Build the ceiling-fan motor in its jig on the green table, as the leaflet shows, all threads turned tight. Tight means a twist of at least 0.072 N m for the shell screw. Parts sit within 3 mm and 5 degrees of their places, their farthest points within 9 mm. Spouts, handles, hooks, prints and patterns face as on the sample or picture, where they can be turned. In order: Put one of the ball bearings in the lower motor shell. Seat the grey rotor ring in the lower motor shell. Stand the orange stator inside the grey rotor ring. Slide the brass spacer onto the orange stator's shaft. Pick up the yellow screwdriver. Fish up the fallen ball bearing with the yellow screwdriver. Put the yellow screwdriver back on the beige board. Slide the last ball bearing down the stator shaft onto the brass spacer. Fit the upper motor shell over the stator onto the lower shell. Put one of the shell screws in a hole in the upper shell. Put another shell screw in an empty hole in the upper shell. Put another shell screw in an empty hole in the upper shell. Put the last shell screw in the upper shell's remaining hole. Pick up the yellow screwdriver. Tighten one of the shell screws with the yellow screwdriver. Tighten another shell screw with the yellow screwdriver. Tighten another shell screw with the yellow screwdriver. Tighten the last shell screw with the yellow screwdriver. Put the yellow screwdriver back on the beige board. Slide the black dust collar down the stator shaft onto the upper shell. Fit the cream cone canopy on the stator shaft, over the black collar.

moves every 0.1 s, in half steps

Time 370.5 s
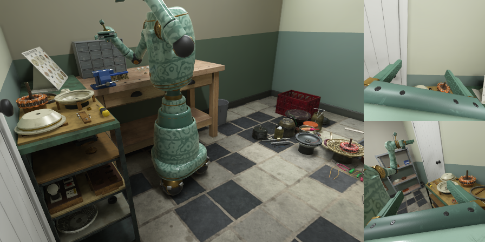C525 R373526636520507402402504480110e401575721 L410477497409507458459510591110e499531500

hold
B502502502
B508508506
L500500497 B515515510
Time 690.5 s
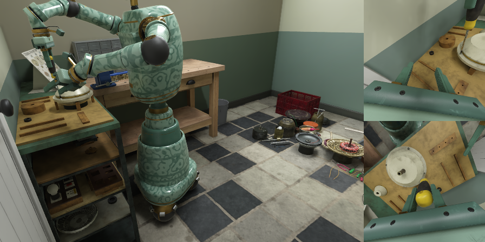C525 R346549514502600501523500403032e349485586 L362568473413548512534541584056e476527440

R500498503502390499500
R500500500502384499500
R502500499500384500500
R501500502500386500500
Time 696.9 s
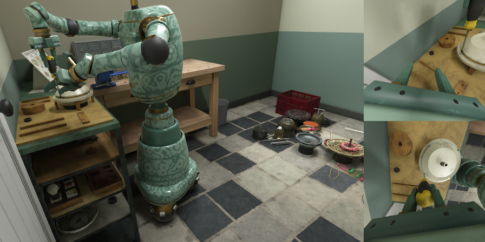C525 R346549514500600502548499588032e343509584 L362568473413548512534541584056e476526440

R501500502499384498500
R500500500500384500500
R500498500500384500500e502518496
R501498502500384500500e498502501
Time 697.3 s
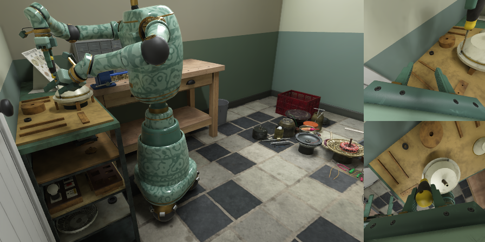C525 R346549514500600501474499597032e343516582 L362568473413548512534541584056e476527440

R501498502500384500500e498498504
R501498502500384500500e500502500
R502498499499384498500e500504500
R502500499499384498500e500506500
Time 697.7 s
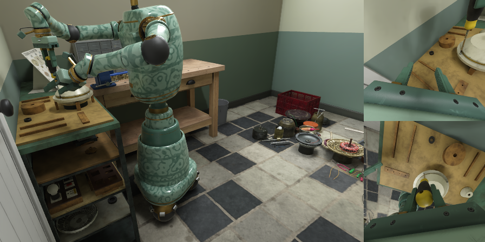C525 R346548514500600499405500531032e343516583 L362568473413548512534541584056e476526440

R501502502500394500500e500506500
R501508502500434500500e498504504
R501514502500476500500e497502505
Re498502504
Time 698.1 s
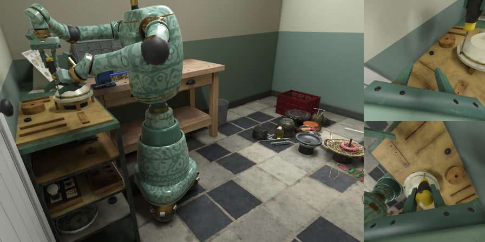C525 R346550514501600499402500480033e343517583 L363568473413548512534541584056e476527440

R498508501500500500500
hold
hold
R500510500500550500500
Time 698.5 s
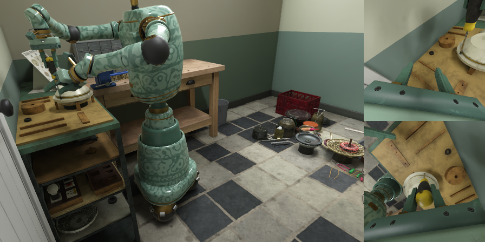C525 R346550514501600499402501480032e343517583 L363568473413548512534541584056e476526440

R500510500500600500500
R500510500500618500500
R500510500501618502500
R500510500501620502500
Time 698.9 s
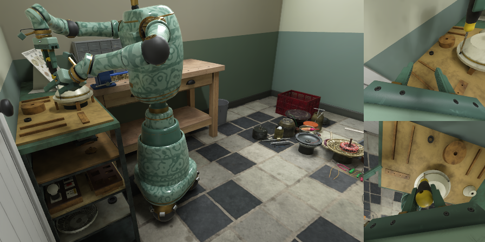C525 R346550514500600499417500556032e342509585 L363568474413548512534541584056e476526440

R498510501500616500500
R497510500500598500500
R497510500503578500500
R498510501503568500500
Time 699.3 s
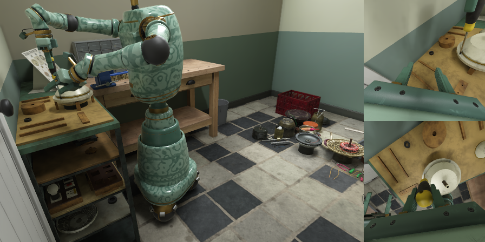C525 R346550513500600500474500597032e343502586 L363568474413548512534541584056e476527440

R498510501501566502500
R498510501501564502500
R498510501501566502500
R498510501501566502500
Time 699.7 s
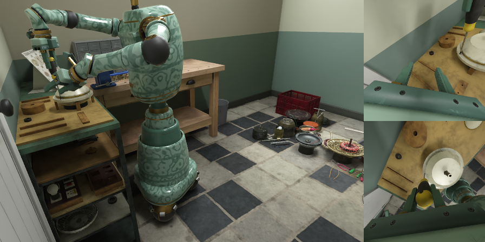C525 R346550513500600500521500598032e344498586 L363568474413548512534541584056e476526440

R497508503503564500500
R497508503503550500500
R498508501501532502500
R500498500500490500500
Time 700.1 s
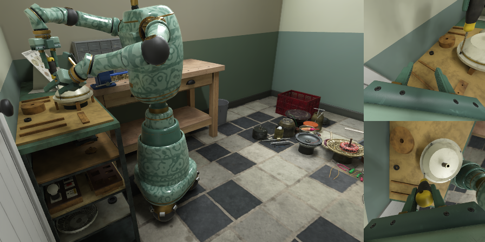C525 R346550513500600501553499585032e345495586 L363568473413548512534541584056e476526440

hold
hold
hold
hold
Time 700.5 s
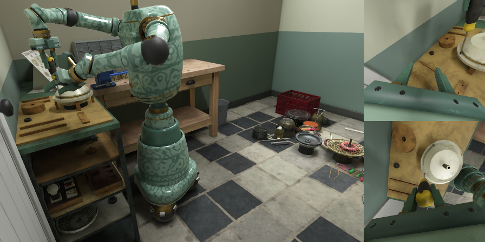C525 R346550513500600501546499589032e345496586 L362568473413548512534541584056e476526440

R501490502
R503480500500494503500
R493470501500458503500
R480466504501420502500
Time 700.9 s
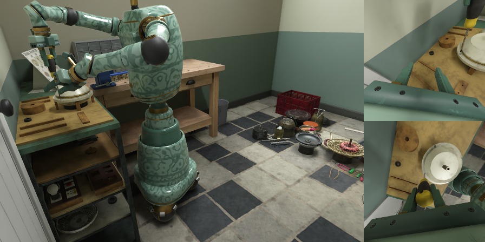C525 R346548513499600501540500592032e345495586 L362568473413548512534541584056e476526440

R462476514500404500500
R449488524500402500500
R442496540500402500500
R445498556500400500500
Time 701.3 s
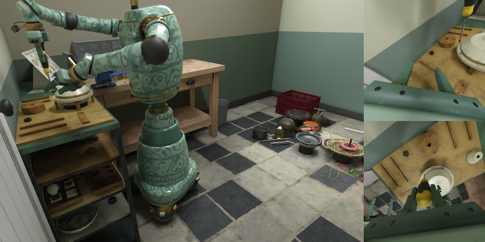C525 R335543518499600500461500592032e341502590 L362568473413548512534541584056e476526440

R456498568500402500500
R468500576500402500500
R485504574502400499500
R501506565502400499500
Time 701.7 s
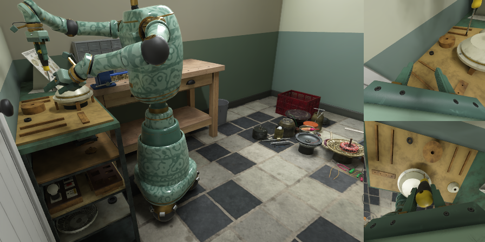C525 R328543533500600498409501541032e335510603 L362568473413548512534541584056e476526440

R510506547502400499500e490516546
R512506529500408500500e494502529
R509504513500442500500e498500515
hold
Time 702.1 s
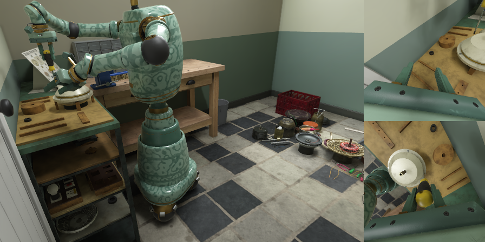C525 R329545541501600498402500481032e333513611 L363568473413548512534541584056e476526440

R501498502502498499500
hold
hold
R502510499498486501500
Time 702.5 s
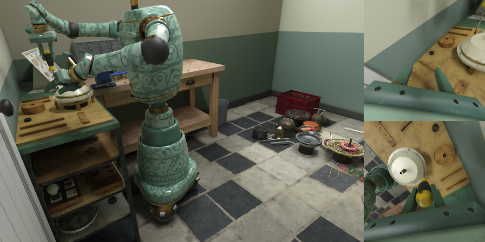C525 R329545541501600499402501480032e333512610 L362568473413548512534541584056e476526440

R500520500498474501500
R500516500500480500500
R500506500
R501504502
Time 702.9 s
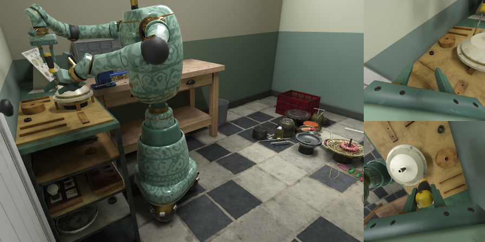C525 R329548541501600499406501467032e333516610 L362568473413548512534541584056e476526440

R501506502
R501510502
R501510502
R501510502
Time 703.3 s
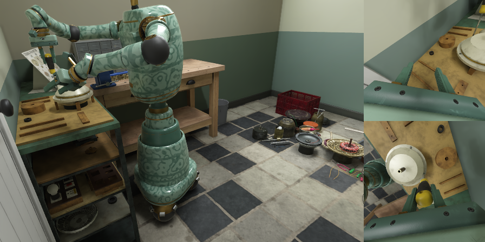C525 R329549541501600498406500467032e333517610 L363568473413548512534541584056e476526440

hold
hold
R500510500502548499500
R500510500502598499500
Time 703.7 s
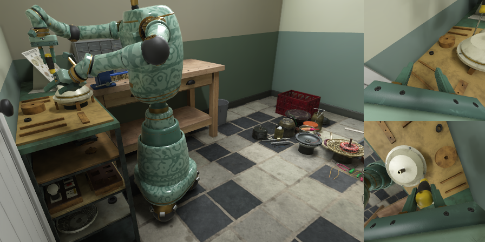C525 R329549541501600498404500471032e333516611 L363568473413548512534541584056e476526440

R500510500500618500500
R500510500500620500500
R500510500500618500500
R498510501500618500500
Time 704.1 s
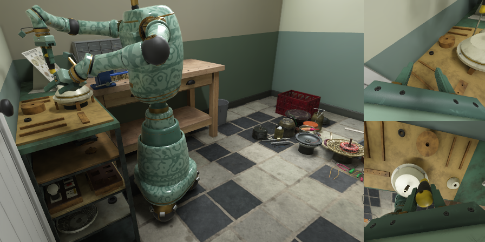C525 R329549541500600499423500563032e333507613 L363568474413548512534541584056e476526440

R498510501500618500500
R498510501501620502500
R498510501503620500500
R498510501503620500500
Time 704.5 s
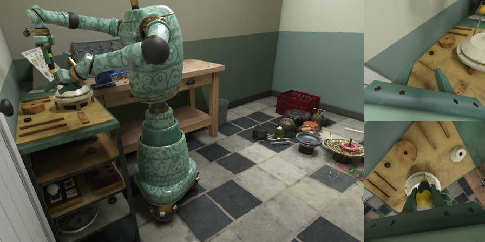C525 R329549541499600500488500599032e335499613 L363568473413548512534541584056e476526440

R498510501503618500500
R498510504503618500500
R498510504503618500500
R498510504503620500500
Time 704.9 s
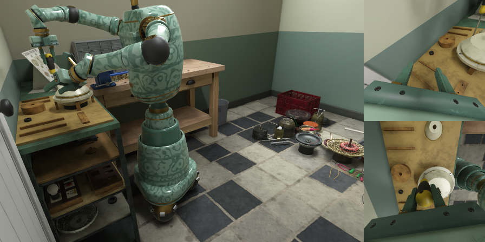C525 R329549541500600500569500572032e337491613 L363568473413548512534541584056e476526440

R500510503504620499500
R500510503504620499500
R500510503504618499500
R500510506504618499500
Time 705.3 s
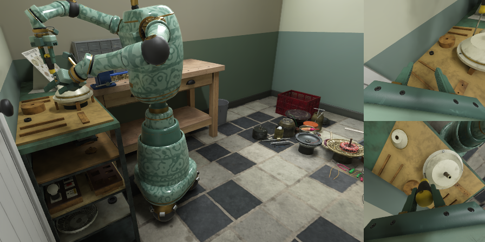C525 R329549540501600501598499481032e341483611 L363568473413548512534541584056e476526440

R500510506503620497500e506490495
R501510504503620497500e497506500
R501510504503618497500e496508498
R501508504503612497500e497506500
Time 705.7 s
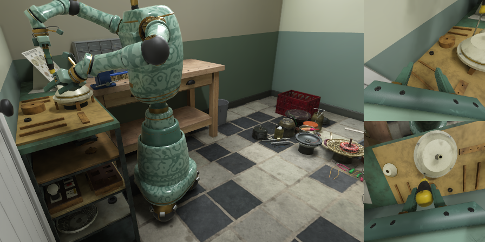C525 R329549541502600500557499418032e341481611 L363568473413548512534541584056e476526440

R501500504503570497500e497506503
R501492504503518497500
R503490503502456499500
R503494500500410500500
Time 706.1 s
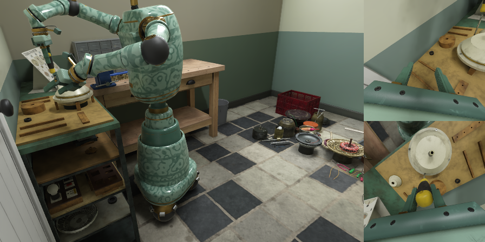C525 R329548541503600501533500406032e340483612 L362568473413548512534541584056e476526440

R501496502500388500500
R498498501500384500500
R500500500500384500500
R501500502500386500500
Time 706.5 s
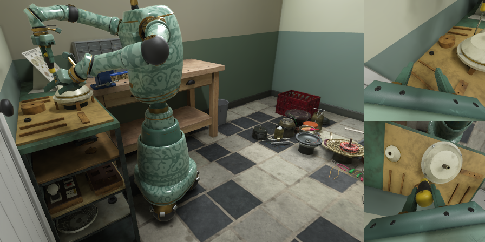C525 R329548541502600502588500453032e337491612 L362568473413548512534541584056e476526440

R503498500500386500500
R501498502500384500500
R500500500500384500500
R500500500500384500500
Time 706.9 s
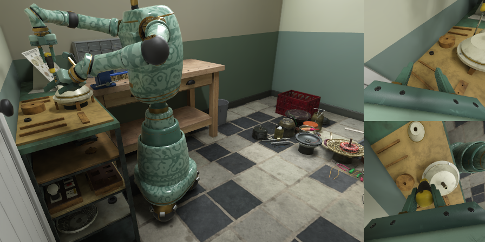C525 R329548541500600502588499548032e335500612 L362568473413548512534541584056e476526440

R503500500502384499500
R501500502500386500500
R500500500500384500500
R500498500500384500500
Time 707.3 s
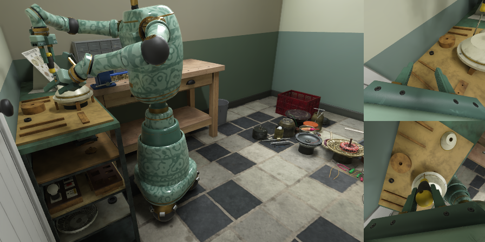C525 R329548541499600501519499598032e334508612 L362568473413548512534541584056e476526440

R503498500500386500500
R503500500500384500500
R503500500499384498500e499528493
R502498499499384498500e500512500
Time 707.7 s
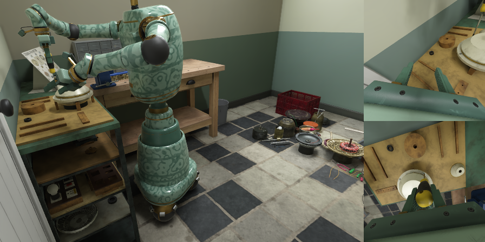C525 R329548541499600499438500578032e333515610 L362568473413548512534541584056e476527440

R500498500500384500500e500504500
R501498502500386500500e500502500
R503500500500386500500e500502500
R500502500500394500500e500504500
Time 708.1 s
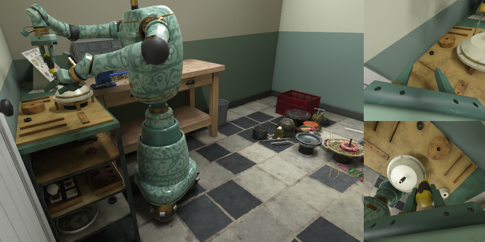C525 R329548541500600499400500503032e333516610 L362568473413548512534541584056e476526440

R501508502500432500500
R501514502
R501510502
hold
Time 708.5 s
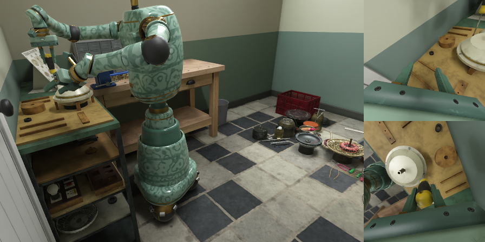C525 R329549541500600498404500473032e333518610 L363568474413548512534542584056e476527440

R500510500
hold
R500510500502508499500
R500510500499550498500
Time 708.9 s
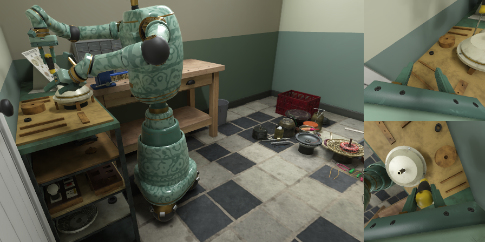C525 R329549541501600499403500474032e333518610 L363568473413548512534541584056e476527440

R500510500499594498500
R500510500500616500500
R500510500500620500500
R500510500500620500500
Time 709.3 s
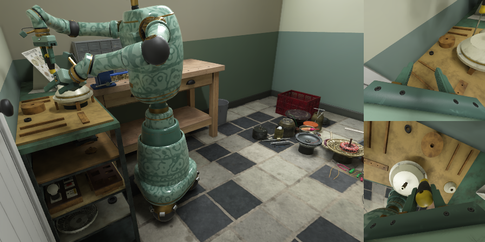C525 R329549541500600499413500549032e333510612 L363568474413548512534541584056e476527440

R498510501500620500500
R497510500500620500500
R497510500500620500500
R498510501501620502500
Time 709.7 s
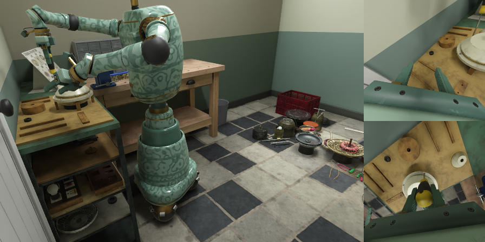C525 R329549541499600499483500599032e334501613 L363568474413548512534541584056e476527440

R498510501501618502500
R498510501503620500500
R497510503503620500500
R497510503503620500500
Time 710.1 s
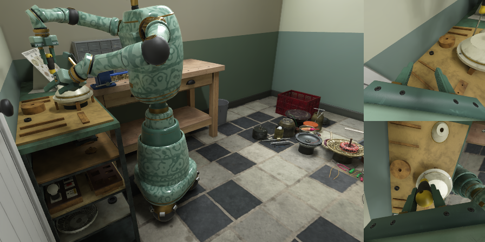C525 R329549540500600501565500576032e336493613 L363568473413548512534541584056e476527440

R498510504503622500500
R498510504503620500500
R498510504503620500500
R498510504504620499500e521458484
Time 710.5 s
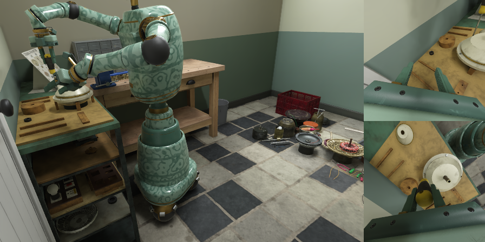C525 R329549541501600501600500498032e339485612 L363568473413548512534541584056e476527440

R498510504504620499500e515472487
R500510503504620499500e505494493
R500510506503620497500e497506500
R500510506502622499500e497504500
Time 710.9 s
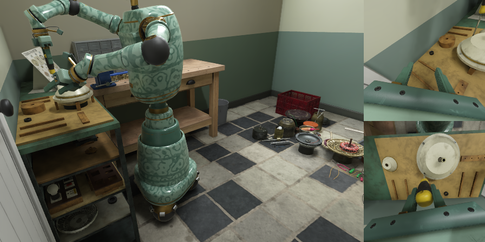C525 R329550541502600501561500421032e341481611 L363568473413548512534541584056e476527440

R501508504502612499500e502496499
R501500504503572497500e502498499
R501490504503520497500e496508501
R501490504503458497500e487526503
